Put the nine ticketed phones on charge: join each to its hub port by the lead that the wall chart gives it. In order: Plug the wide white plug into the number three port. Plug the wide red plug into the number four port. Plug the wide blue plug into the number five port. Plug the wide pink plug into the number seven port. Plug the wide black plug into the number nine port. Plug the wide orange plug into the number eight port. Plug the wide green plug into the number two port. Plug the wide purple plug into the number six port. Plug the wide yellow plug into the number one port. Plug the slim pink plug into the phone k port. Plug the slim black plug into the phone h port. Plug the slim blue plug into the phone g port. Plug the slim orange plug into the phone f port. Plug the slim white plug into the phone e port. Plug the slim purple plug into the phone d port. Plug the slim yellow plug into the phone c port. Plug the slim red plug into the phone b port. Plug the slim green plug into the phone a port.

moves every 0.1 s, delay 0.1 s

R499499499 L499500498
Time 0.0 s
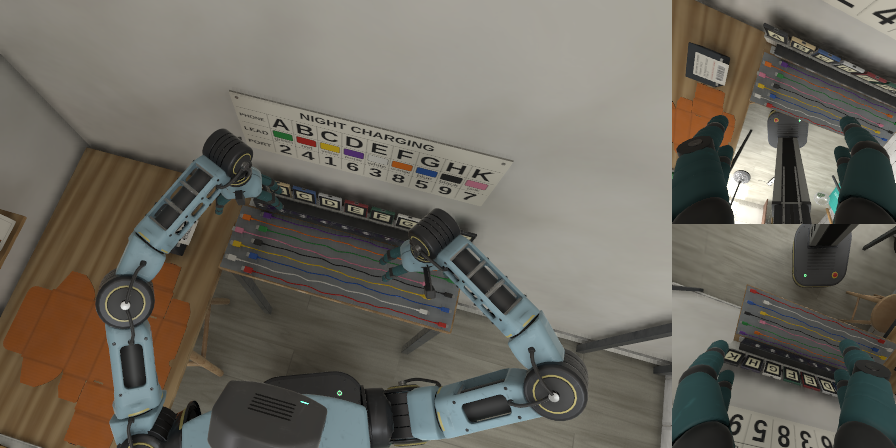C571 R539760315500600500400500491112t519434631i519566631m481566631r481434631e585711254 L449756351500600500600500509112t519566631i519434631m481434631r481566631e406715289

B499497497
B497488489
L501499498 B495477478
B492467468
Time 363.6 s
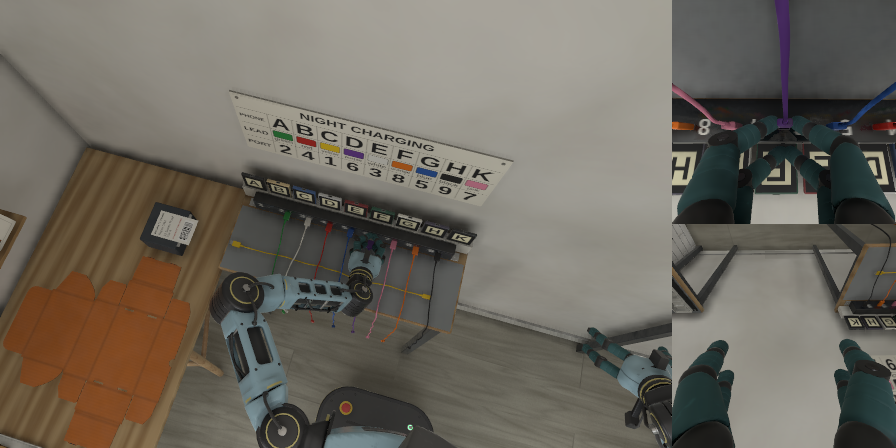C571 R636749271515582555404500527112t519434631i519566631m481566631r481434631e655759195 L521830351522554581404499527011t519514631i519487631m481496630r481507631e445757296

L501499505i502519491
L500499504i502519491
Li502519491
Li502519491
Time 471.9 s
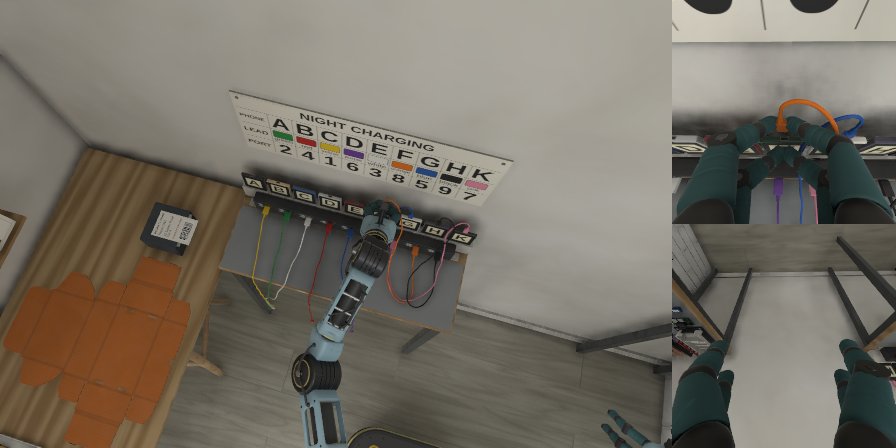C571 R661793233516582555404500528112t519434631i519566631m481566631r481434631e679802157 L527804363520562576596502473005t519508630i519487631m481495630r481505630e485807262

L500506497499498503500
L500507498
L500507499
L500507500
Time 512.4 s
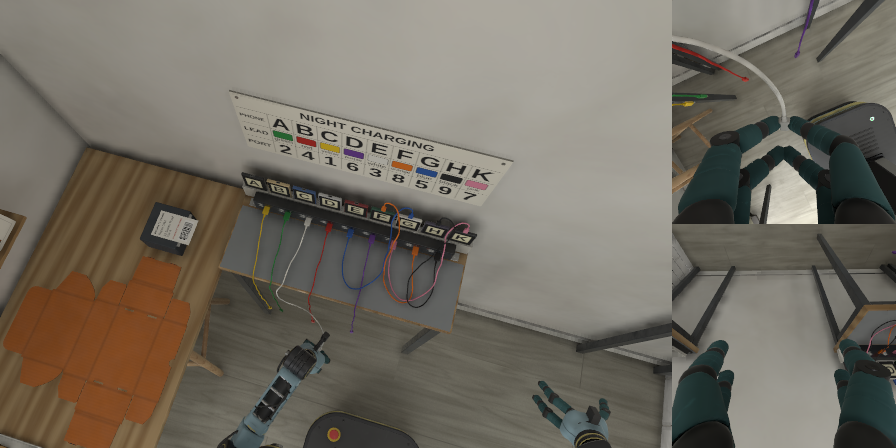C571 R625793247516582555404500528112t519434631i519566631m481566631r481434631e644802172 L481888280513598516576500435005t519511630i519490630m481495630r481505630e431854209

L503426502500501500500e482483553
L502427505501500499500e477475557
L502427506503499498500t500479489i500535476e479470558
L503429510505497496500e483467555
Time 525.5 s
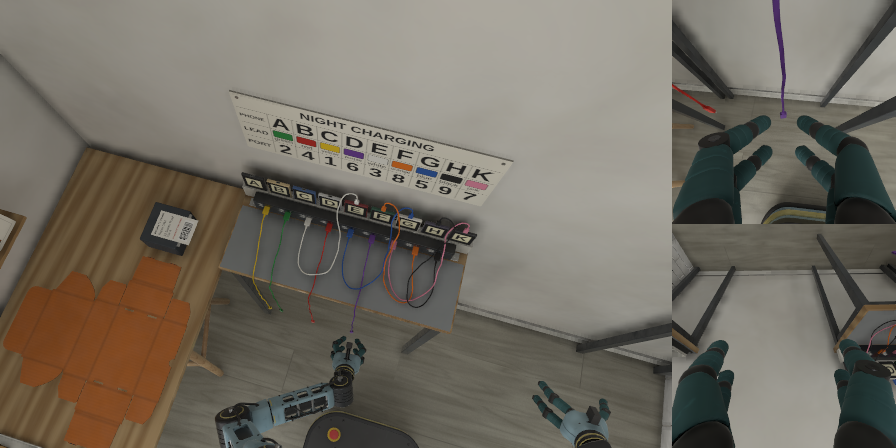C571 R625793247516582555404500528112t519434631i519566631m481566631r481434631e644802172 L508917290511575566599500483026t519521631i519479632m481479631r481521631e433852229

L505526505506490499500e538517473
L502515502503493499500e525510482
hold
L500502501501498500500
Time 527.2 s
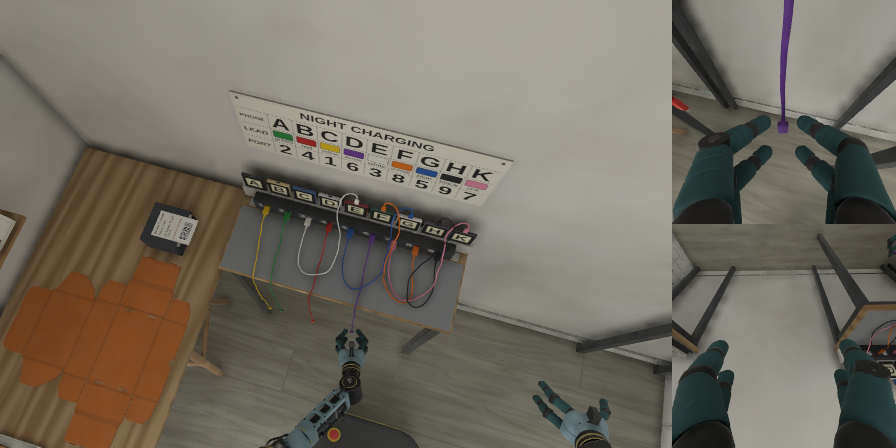C571 R625793247516582555404500528112t519434631i519566631m481566631r481434631e644802172 L510933299504562578600498497026t519521631i519479632m481479631r481521631e460861209

L499502500
hold
hold
hold
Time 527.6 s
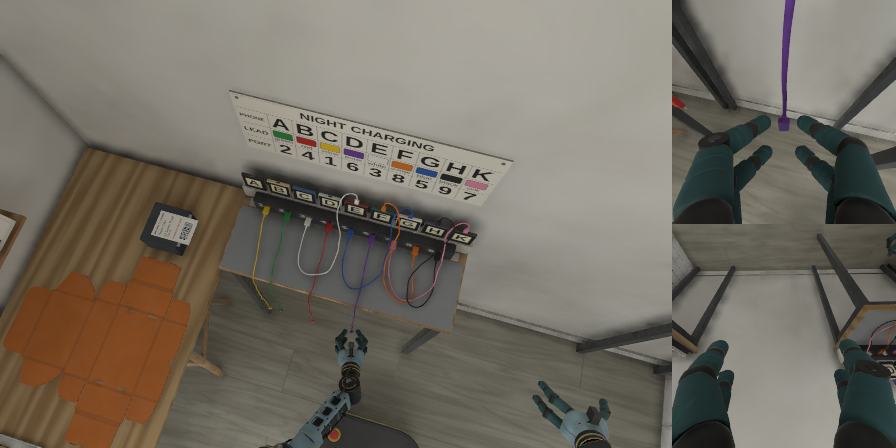C571 R625793247516582555404500528112t519434631i519566631m481566631r481434631e644802172 L509934299504561579600499496026t519521631i519479632m481479631r481521631e463861207

Lt500495500i500506500m500505500r500495500
hold
Lt500495500i500506499
Lt499495500i500506499m500505500r500495500
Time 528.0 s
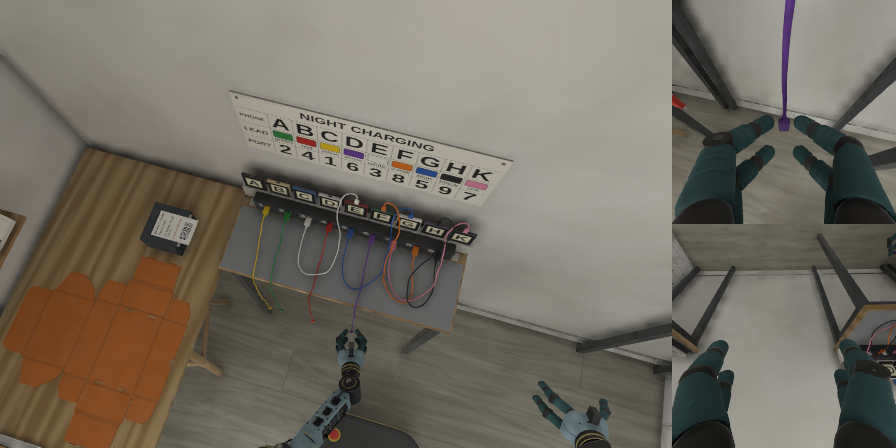C571 R625793247516582555404500528112t519434631i519566631m481566631r481434631e644802172 L509934299504561579600499497020t519518631i519482632m481482631r481518631e464861207

Lt499495500i500506500m500505500r500495500
Lt500495500i500505500
Lt500495500i500505500m500505500r500495500
Lt500500499i500500499m500505500r500495500
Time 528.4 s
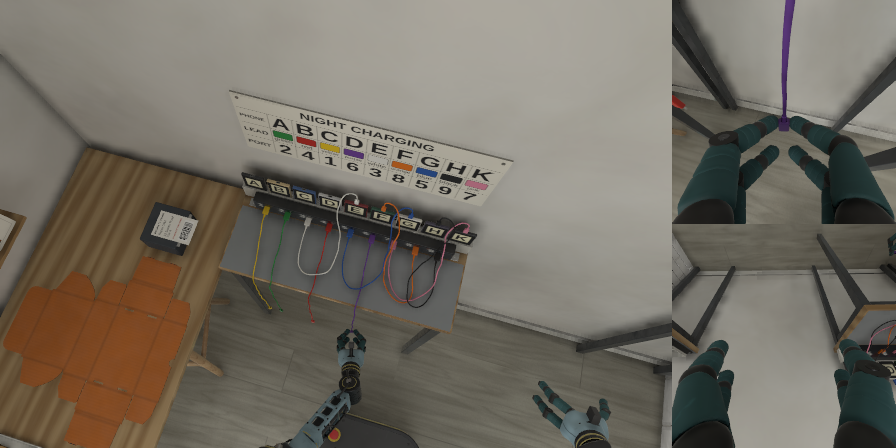C571 R625793247516582555404500528112t519434631i519566631m481566631r481434631e644802172 L509934299504561579600499497010t518513632i519487632m481488631r481512631e464861207

Lt500501499i500500499
Lm500505500r500495500
Lm500505500r500495500
Lt500495498i500508497m500506497r500494497
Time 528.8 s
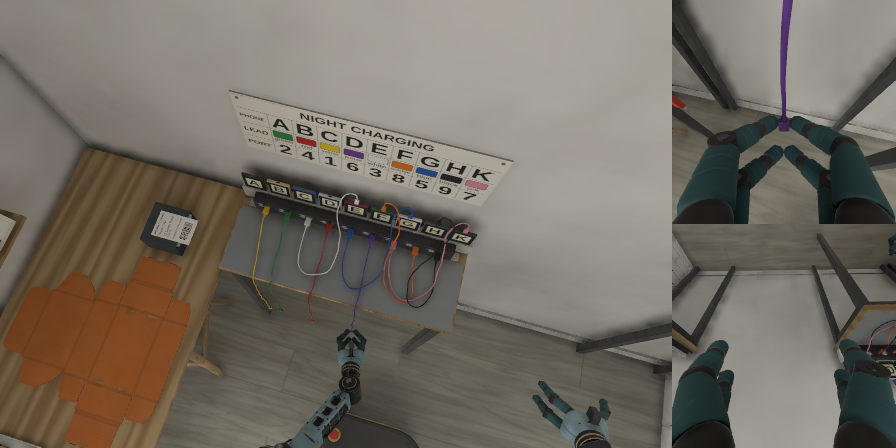C571 R625793247516582555404500528112t519434631i519566631m481566631r481434631e644802172 L509934299504561579600499497011t519513631i519486631m481492631r481508631e464861207

Lt500486494i500522490m500519489r500481489
Lt500478488i500533480m500530478r500470478
Lt500477487i500534477m500531476r500469476
Lm500531477r500469477
Lt500478488
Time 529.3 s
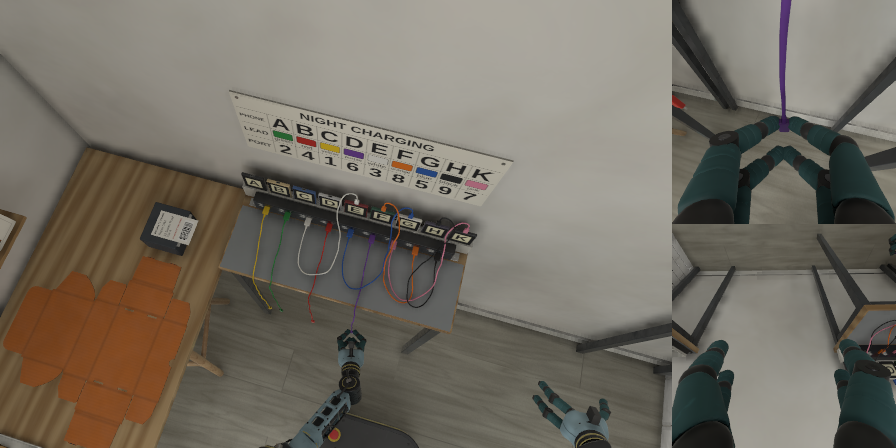C571 R625793247516582555404500528112t519434631i519566631m481566631r481434631e644802172 L509934299504561579600499497006t519511630i519489630m481495630r481505630e464861207

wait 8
L500500500
hold
hold
hold
L497499496499501500500e499500494
L493498493497502501500e497500488
L487496486493505501500e490499481
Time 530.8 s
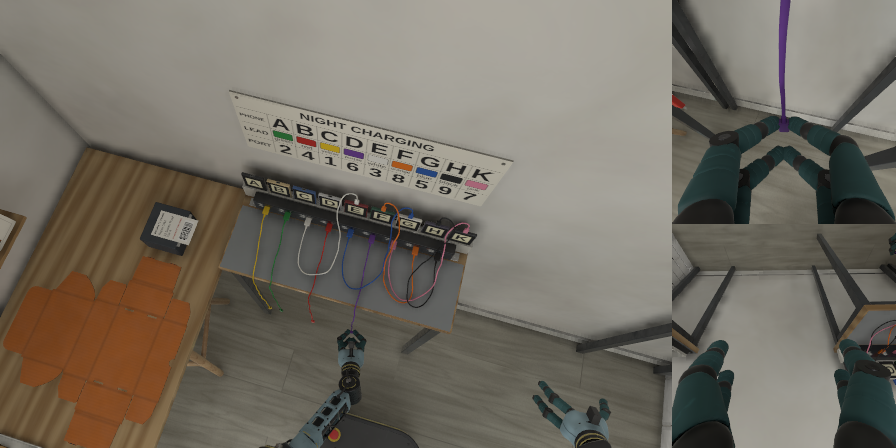C571 R625793247516582555404500528112t519434631i519566631m481566631r481434631e644802172 L509934299504562579600499496005t519511629i519489630m481495630r481505630e464861207

L481494481490507502500
L473491477487508502500
L467488475484507502500
L463485476482503502500
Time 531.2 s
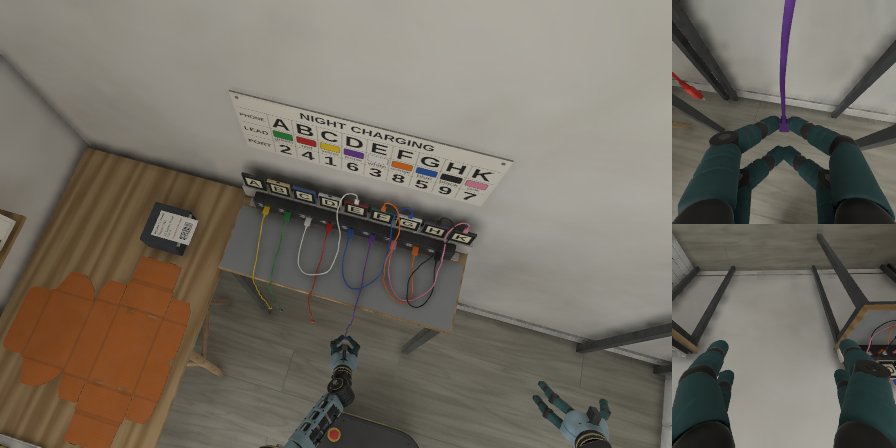C571 R625793247516582555404500528112t519434631i519566631m481566631r481434631e644802172 L503932293507570571599500490005t519511629i519489630m481495630r481505630e458860201

L461482479480499501500
L458479485480494501500t500479489i500534477e463491502
L457475490480490501500e470492505
L457469493480488501500e475493507
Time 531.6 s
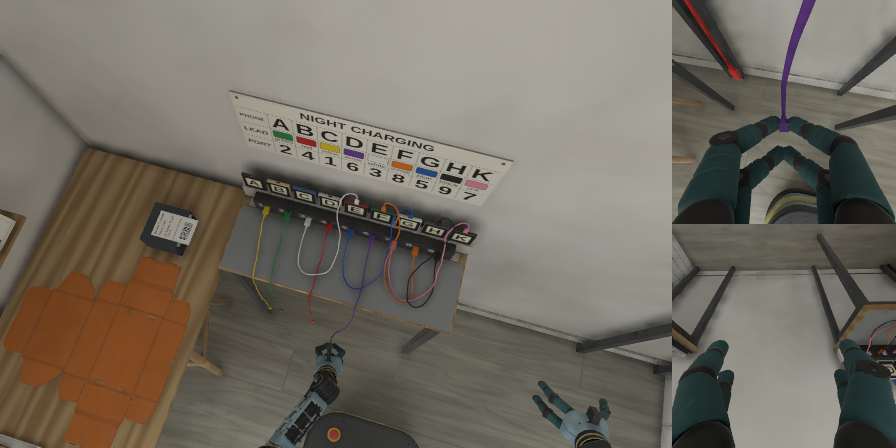C571 R625793247516582555404500528112t519434631i519566631m481566631r481434631e644802172 L490927286505583555600499492005t519511629i519489630m481495630r481505630e444858199

L460462495481488501500
L464453495481488500500
L468445496482489500500
L472439496483490499500e488497517
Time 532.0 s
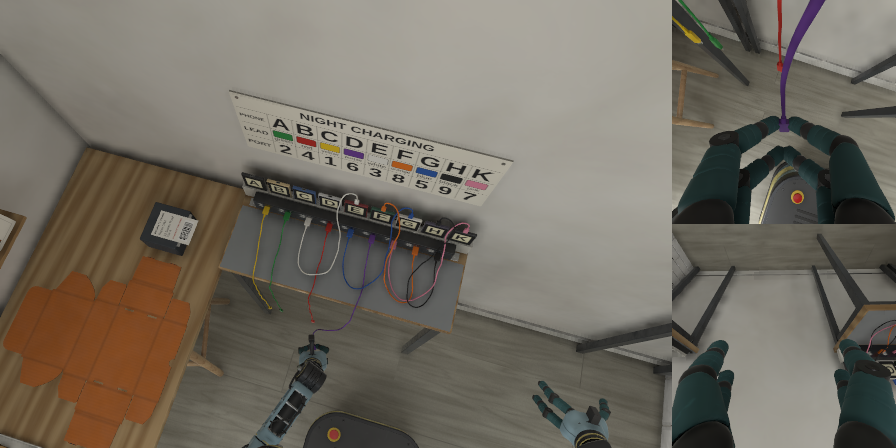C571 R625793247516582555404500528112t519434631i519566631m481566631r481434631e644802172 L478915284499593537600499505005t519511629i519489630m481495630r481505630e436855200

L475435497485492499500e485496523
L479432498488493500500e488497527
L484431500491495500500e494498529
L489429501494496500500e500500530
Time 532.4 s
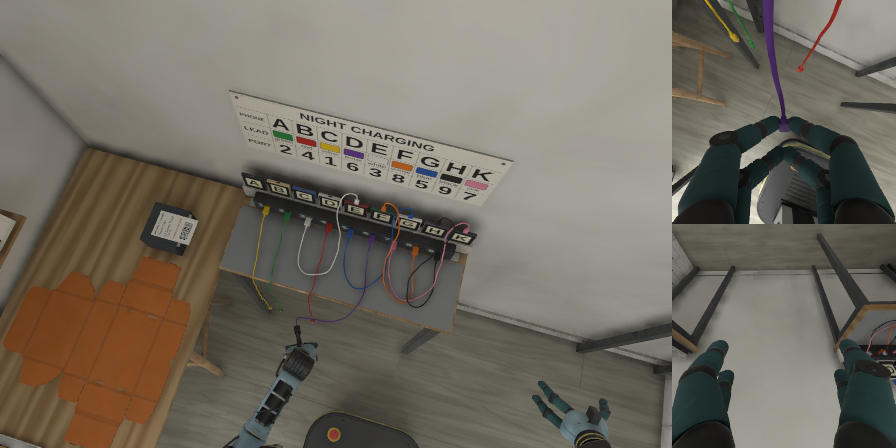C571 R625793247516582555404500528112t519434631i519566631m481566631r481434631e644802172 L470895283498597523599499513005t519511629i519489630m481495630r481505630e432854206

L494429501e500499535
L497428502499498501500e477483548
L499428503501499501500e454461561
L499429505503500501500e446445565
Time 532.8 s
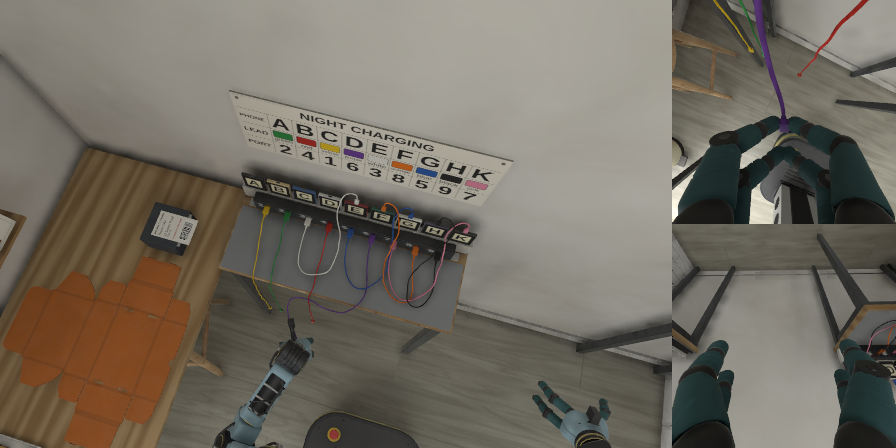C571 R625793247516582555404500528112t519434631i519566631m481566631r481434631e644802172 L469872284498598520599499515005t519511629i519489630m481495630r481505630e430853216

L499431508504502501500e453439560
L500432513507504501500e468444552
L502433518511506501500e479450543
L504434525515508500500e483450536
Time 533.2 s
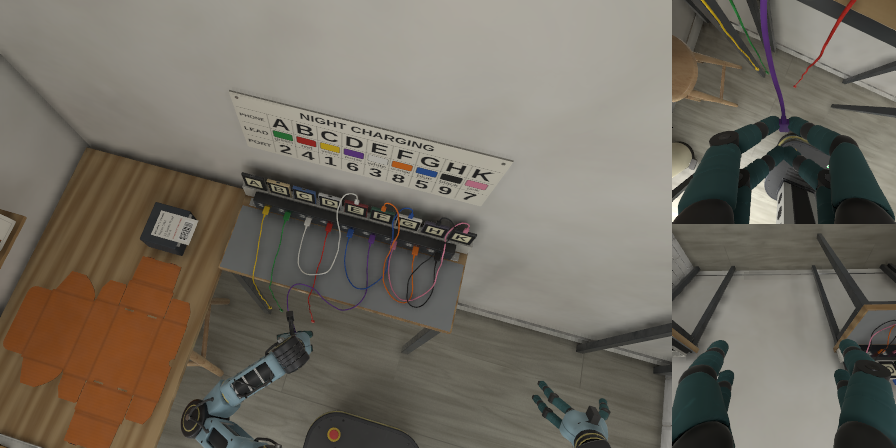C571 R625793247516582555404500528112t519434631i519566631m481566631r481434631e644802172 L469850287497597526599500511005t519511629i519489630m481495630r481505630e415836235

L505436529518510500500e481447528
L505437533520511500500e482444522
L506439535521512499500e487453516
L507443538522512499500e495468513
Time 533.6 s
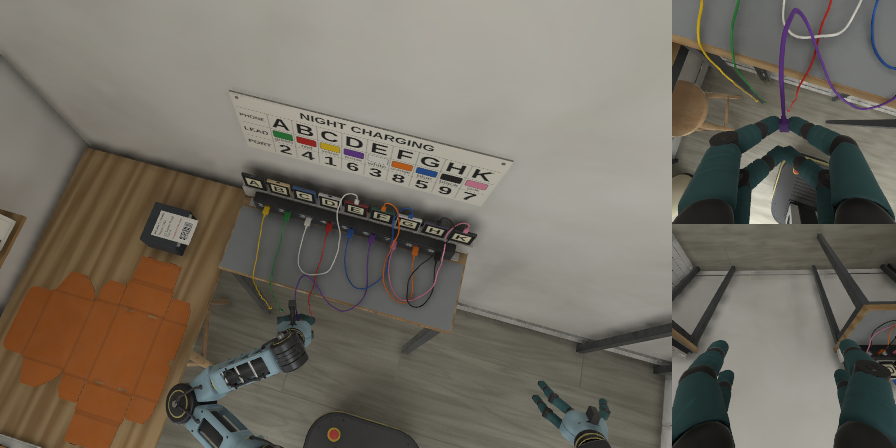C571 R625793247516582555404500528112t519434631i519566631m481566631r481434631e644802172 L471833295500591541600500501005t519511629i519489630m481495630r481505630e410820246

L508448542523511498500
L510454548523511497500
L512460553523510496500
L513466557523510496500
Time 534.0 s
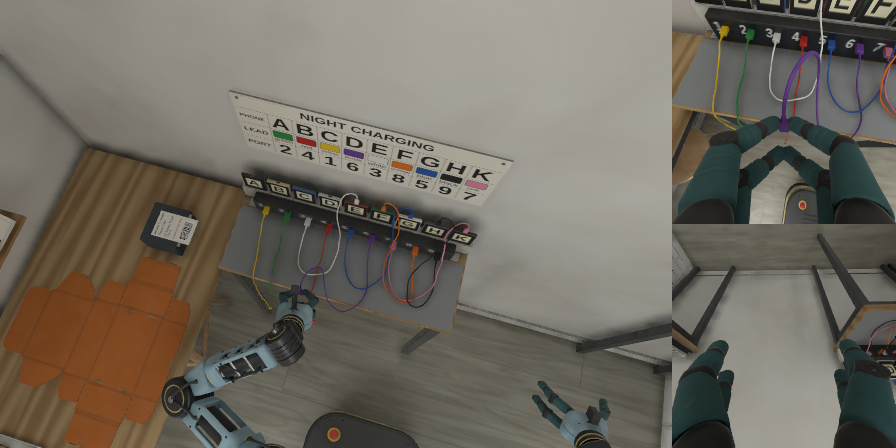C571 R625793247516582555404500528112t519434631i519566631m481566631r481434631e644802172 L475814310509578562599500487005t519511629i519489630m481495630r481505630e410812250

L514470559523509496500e515512512
L514474561521508496500
L515479563517507496500
L515484565512505498500i500535476
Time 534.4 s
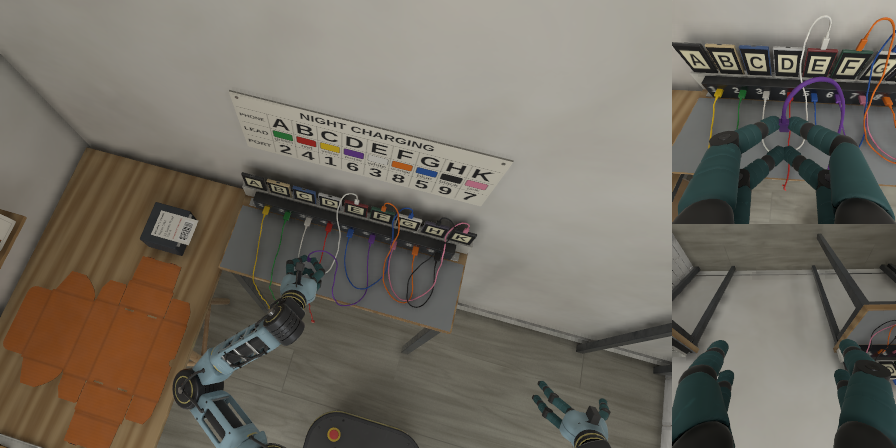C571 R625793247516582555404500528112t519434631i519566631m481566631r481434631e644802172 L479806327518564575597499477005t519511629i519489630m481495630r481505630e415815255

L516490565
L517494565503501500500
L518497563500500500500
L517500559499500501500
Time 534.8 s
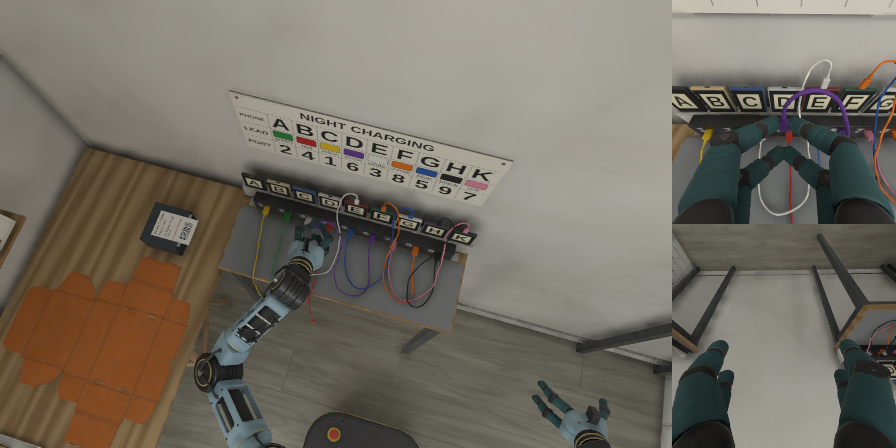C571 R625793247516582555404500528112t519434631i519566631m481566631r481434631e644802172 L484802348523557579596500472005t519511629i519489630m481495630r481505630e426816264

L516502554498500501500
L513503545498500501500
L510504537498499501500
L507503527498499501500
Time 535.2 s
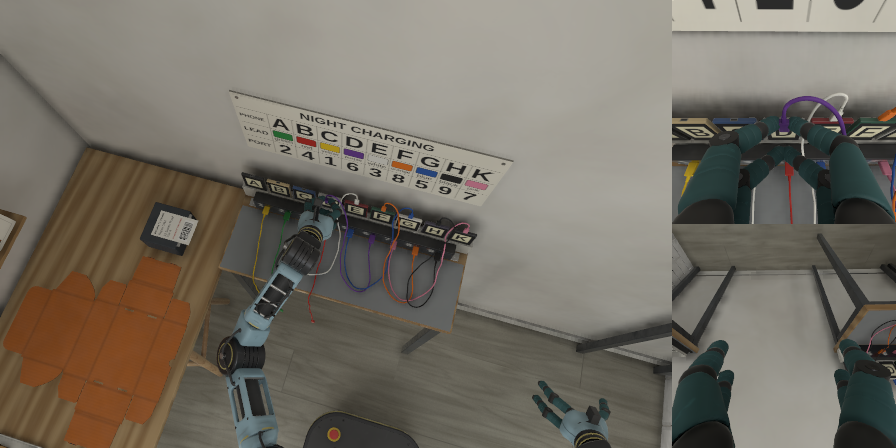C571 R625793247516582555404500528112t519434631i519566631m481566631r481434631e644802172 L490803367523560577596500472005t519511629i519489630m481495630r481505630e439812272

L504502518
L502501510
hold
Lt500478488i500533477
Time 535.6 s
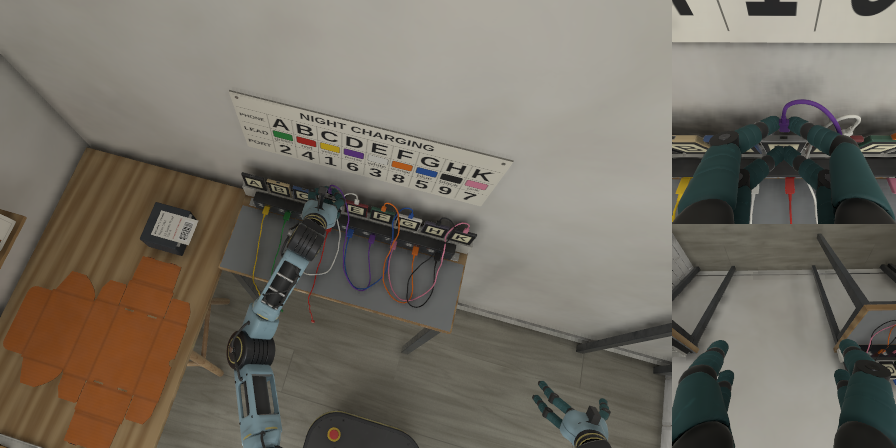C571 R625793247516582555404500528112t519434631i519566631m481566631r481434631e643803172 L492804373522562576596500472005t519511629i519489630m481495630r481505630e446809275

hold
hold
L499501498500499500500
L499503497500498501500
L499506496501498502500
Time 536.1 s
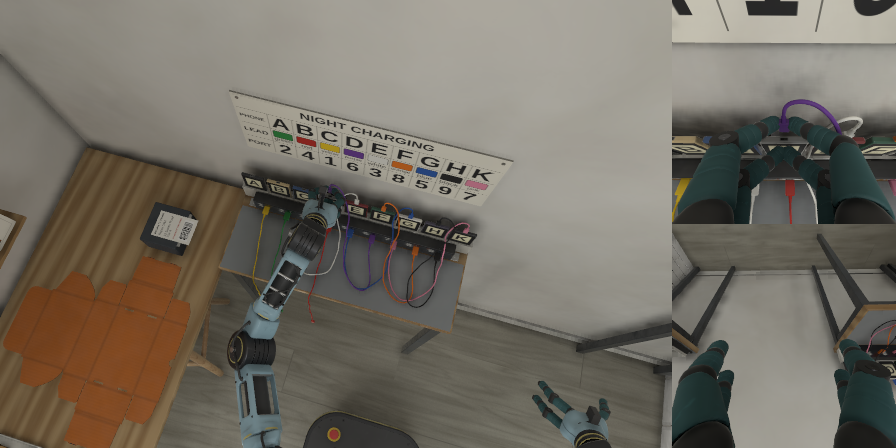C571 R625793247516582555404500528112t519434631i519566631m481566631r481434631e643803172 L492804373521562576596501473005t518511629i519489630m481495630r481505630e446809275

L499508496501498502500
L499508497e496502499
L499507498
L499506499
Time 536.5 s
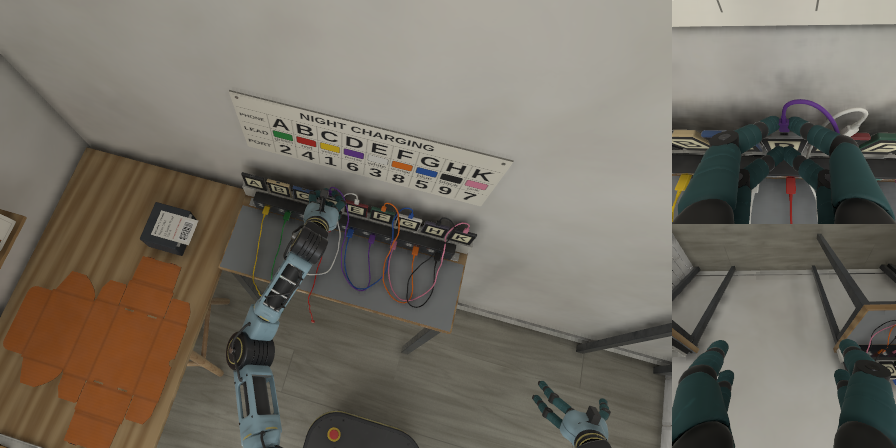C571 R625793247516582555404500528112t519434631i519566631m481566631r481434631e644803172 L492806373518561577597503475005t518511629i519489630m481495630r481505630e445811275

L499507500
L499507500
L500507501499500500500
L500508501
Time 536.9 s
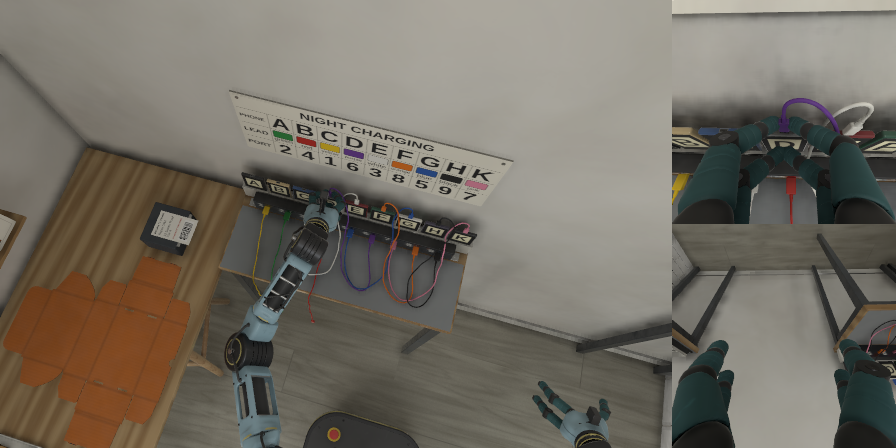C571 R625792247516582555404500528112t519434631i519566631m481566631r481434631e644802172 L492808372518561577597503475005t519511629i519489630m481495630r481505630e444811274

L500508502
L500509502
L500509502
L499509501
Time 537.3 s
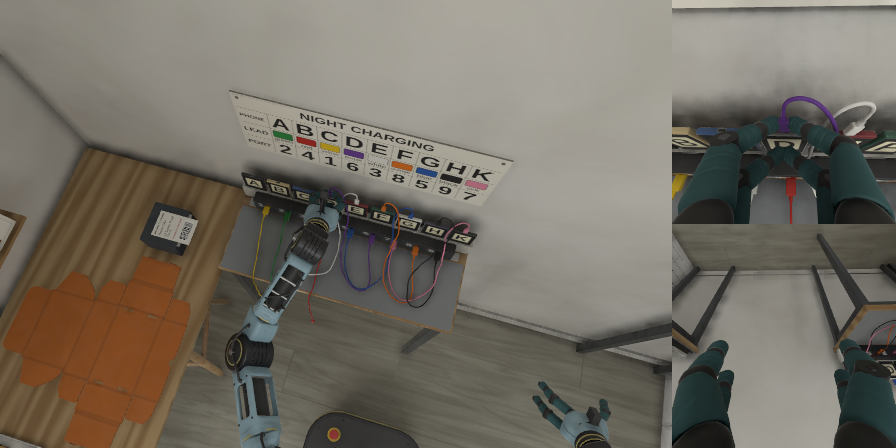C571 R625793247516582555404500528112t519434631i519566631m481566631r481434631e644802172 L492809373518561577597502475005t519510629i519489630m481495630r481505630e444811274

L499510501
hold
hold
L500507501
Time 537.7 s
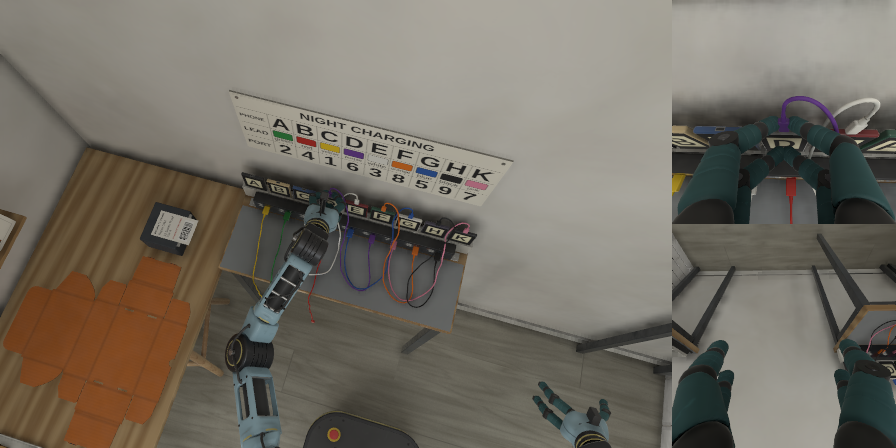C571 R625793247516582555404500528112t519434631i519566631m481566631r481434631e644802172 L492810373518561577597503475005t519510629i519489630m481495630r481505630e444812274

hold
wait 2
L499505500
L499502500
L499501500
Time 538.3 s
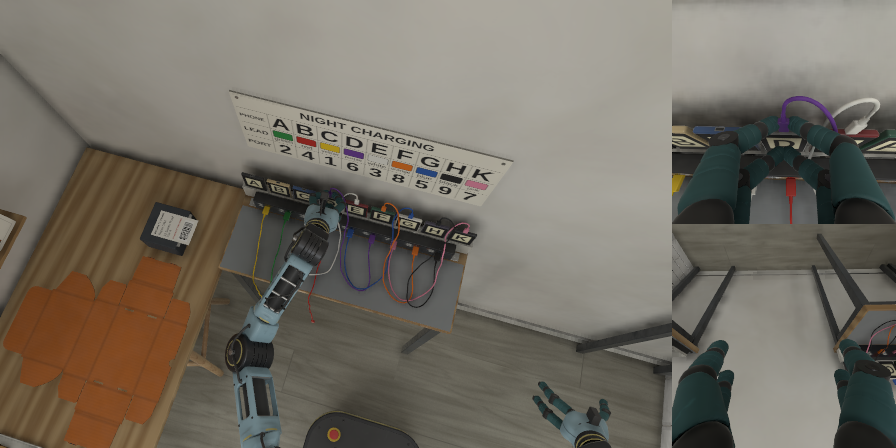C571 R625793247516582555404500528112t519434631i519566631m481566631r481434631e644802172 L492810373518561577597503475005t519510629i519489630m481495630r481505630e444812274

L499500499
hold
Lt500479489i500533478m500530478r500470478
Lt500486493i500525486m500521486r500479486
Lt500500499i500506496m500501497r500499497
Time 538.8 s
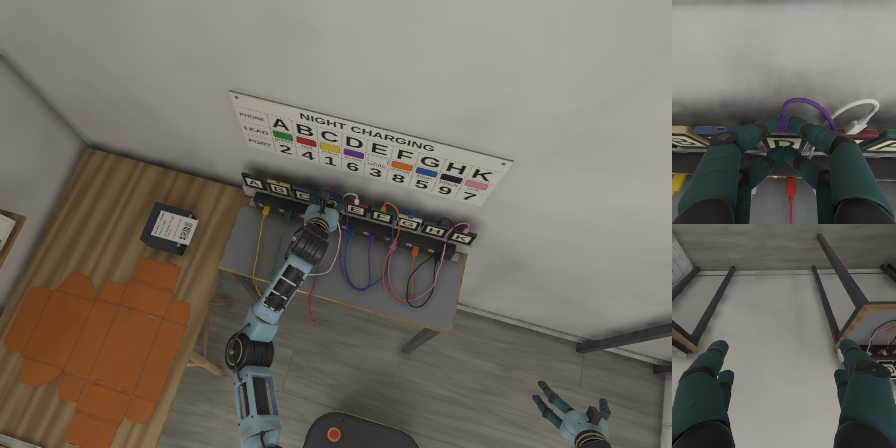C571 R625793247516582555404500528112t519434631i519566631m481566631r481434631e644802172 L492809373518562577597503475005t519510629i519489630m481495630r481505630e444812274

Lt500509501i500492500m500486501r500514501
Lt500511502i500490501m500484502r500516502
Lt500511502i500489501m500486502r500514502
Lt500505501i500493501
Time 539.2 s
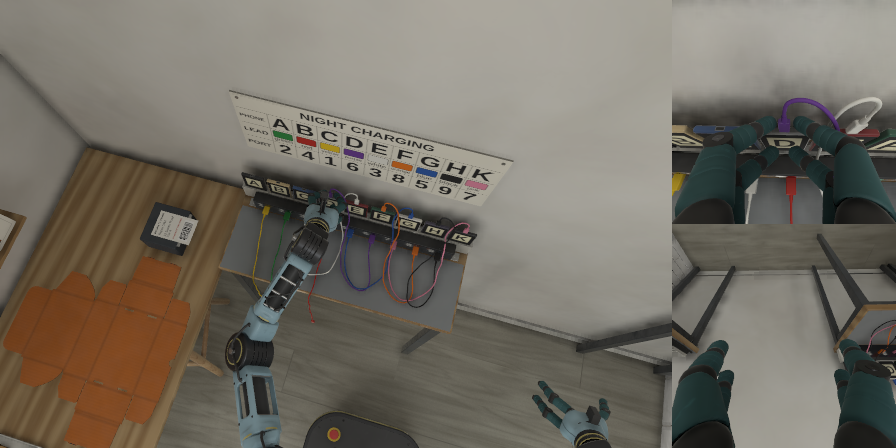C571 R625793247516582555404500528112t519434631i519566631m481566631r481434631e644802172 L492810373518562576597502475020t519519630i519483630m481484630r481516630e444812274

Lt500501500i500498500
L499499499t500499500
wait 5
L498499496
L497498491
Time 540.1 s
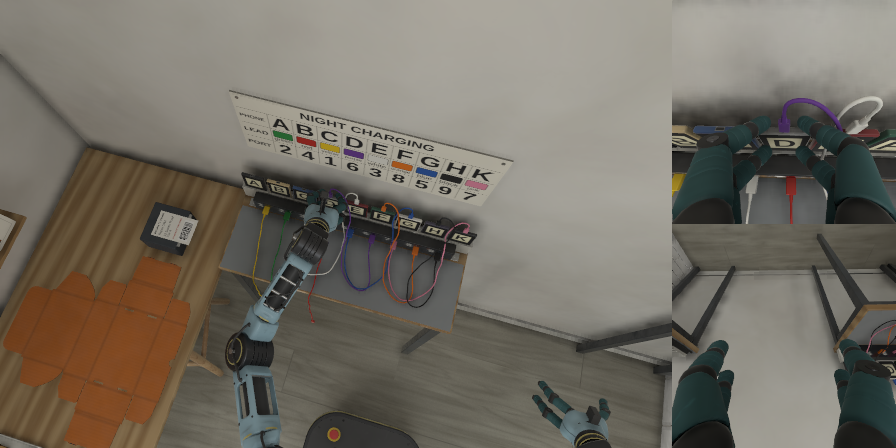C571 R625793247516582555404500528112t519434631i519566631m481566631r481434631e644802172 L492810373518562576597503475027t519521631i519479631m481479631r481521631e444812274

L495497483
L493495474
L489493463
L485492454
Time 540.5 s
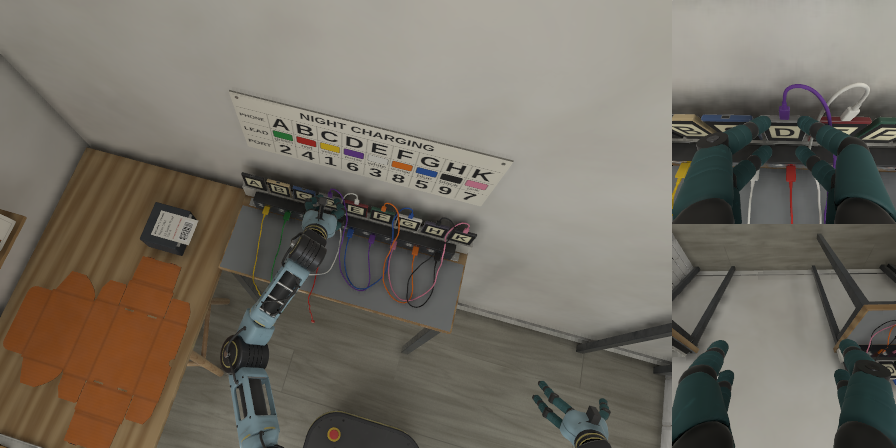C571 R625793247516582555404500528112t519434631i519566631m481566631r481434631e644802172 L491809369518562577597503475027t519521631i519479631m481479631r481521631e441813273

L480492448497500501500e466503483
L474491446493500502500e466498483
L467492447488501503500e468492484
L462492450483501503500e471488486
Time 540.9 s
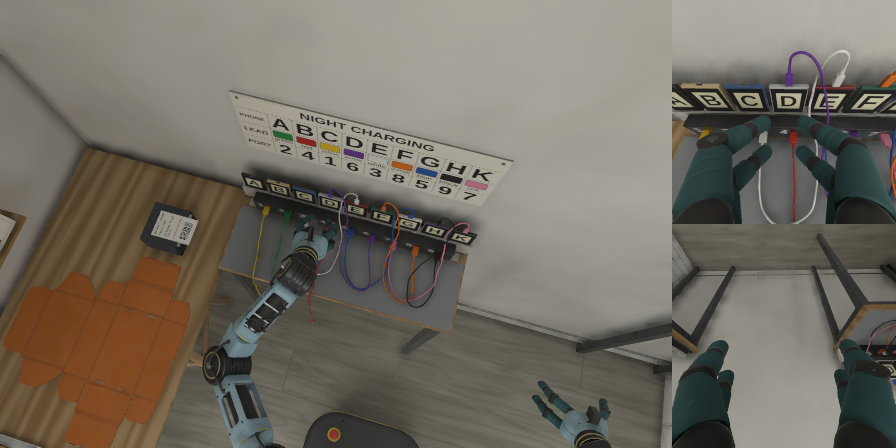C571 R625793247516582555404500528112t519434631i519566631m481566631r481434631e644802172 L484806352518564575597503475027t519521631i519479631m481479631r481521631e431815267

L457493452479501504500
L454494454477501505500
L453496454477501505500e476480487
L453501455477501505500e475482484
